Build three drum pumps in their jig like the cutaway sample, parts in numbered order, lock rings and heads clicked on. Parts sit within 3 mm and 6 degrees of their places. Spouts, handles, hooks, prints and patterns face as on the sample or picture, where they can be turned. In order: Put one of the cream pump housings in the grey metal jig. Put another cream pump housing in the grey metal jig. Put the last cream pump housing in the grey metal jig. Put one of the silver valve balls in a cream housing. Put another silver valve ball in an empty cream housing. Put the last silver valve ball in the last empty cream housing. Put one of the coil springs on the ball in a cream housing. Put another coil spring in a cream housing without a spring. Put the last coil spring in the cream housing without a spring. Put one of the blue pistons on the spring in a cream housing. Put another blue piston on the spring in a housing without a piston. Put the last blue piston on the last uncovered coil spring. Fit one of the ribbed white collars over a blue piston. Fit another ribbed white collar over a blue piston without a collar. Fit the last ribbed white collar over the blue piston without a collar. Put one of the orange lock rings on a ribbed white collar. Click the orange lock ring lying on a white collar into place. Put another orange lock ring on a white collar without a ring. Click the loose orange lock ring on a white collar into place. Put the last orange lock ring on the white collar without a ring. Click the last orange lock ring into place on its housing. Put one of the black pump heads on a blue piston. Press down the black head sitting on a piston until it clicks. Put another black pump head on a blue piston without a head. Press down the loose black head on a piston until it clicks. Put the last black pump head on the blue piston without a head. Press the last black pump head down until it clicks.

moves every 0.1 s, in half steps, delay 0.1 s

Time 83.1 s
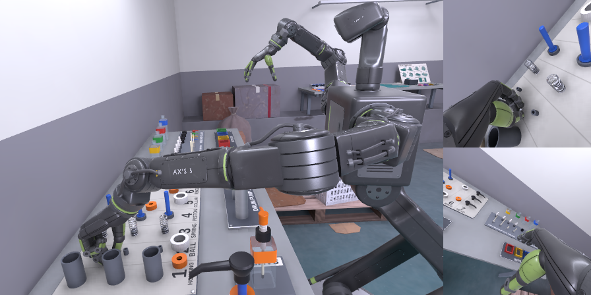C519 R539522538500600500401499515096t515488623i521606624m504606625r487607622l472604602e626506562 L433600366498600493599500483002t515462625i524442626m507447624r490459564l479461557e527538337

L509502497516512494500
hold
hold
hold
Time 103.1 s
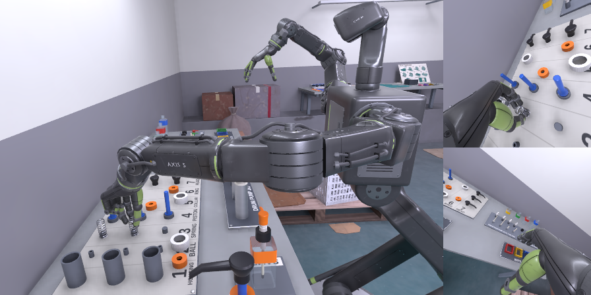C519 R539522538500600500401500515096t515488623i521606624m504606625r487607622l472604602e626506562 L438592391500600500576500435016t515468624i523438625m506437625r490460566l479461560e523538342

Lt500501500i501500500
Lt501498499i500501499m501500500
Lt501494498i499502499m500500499r500499498l500499498
L503490499r500500497l500500497
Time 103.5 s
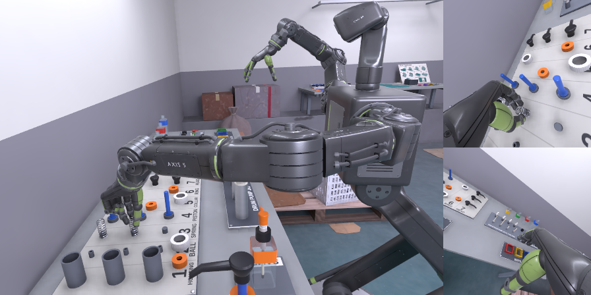C519 R539522538500600500401500515096t515488623i521606624m504606625r487607622l472604602e626506562 L438592391500600500576500435015t515469624i524439625m506439626r490460566l479461559e523538342

L503470499i499504499m500502499
L513452506r500500497l500500498
L531444518l500499498
L552444530r500499498
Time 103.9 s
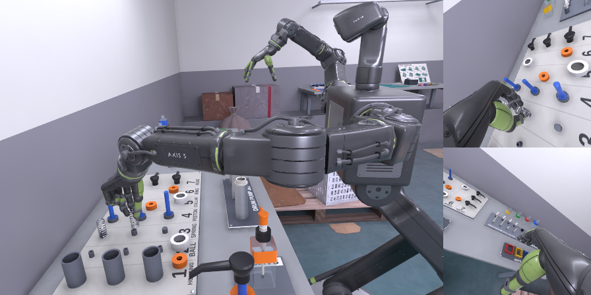C519 R539522538500600500401500515096t515488623i521606624m504606625r487607622l472604602e626506562 L441584393500600500576500435014t515468624i524439626m506439625r490460562l478461556e525534341

L571446541e528464473
L585452550e529464474
L590458553e526470479
L588462552e524474482
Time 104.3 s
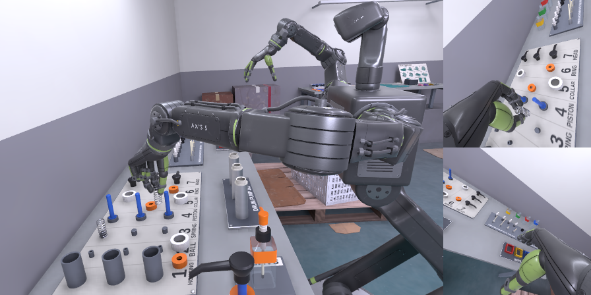C519 R539522538500600500401500515096t515488623i521606624m504606625r487607622l472604602e626506562 L458574403499600500576500435014t515468624i524439626m507439625r490459561l478460555e531527335

L588464552e519474489
L589468555e517474492
L590470556
L590470556
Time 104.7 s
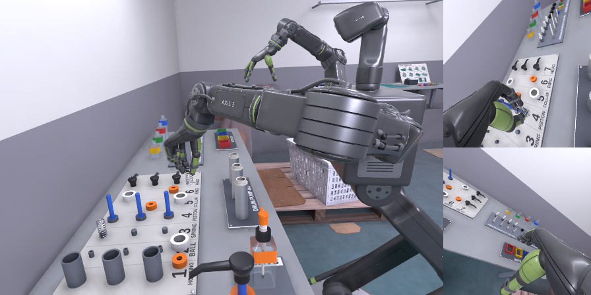C519 R539522538500600500401500515096t515488623i521606624m504606625r487607622l472604602e626506562 L478567415499600500576500435014t515468624i524439626m507439625r490459561l478460555e535521333

L591472554
L591478554
L589482555e497464522
L580488549e495464526
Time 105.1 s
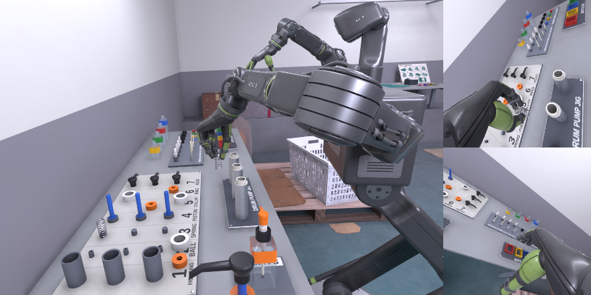C519 R539522538500600500401500515096t515488623i521606624m504606625r487607622l472604602e626506562 L498562427500600500576500435014t515468624i524439626m507439625r490459561l478460555e535515336

L562500537e493474522
L537504520
L514502507
L503500499
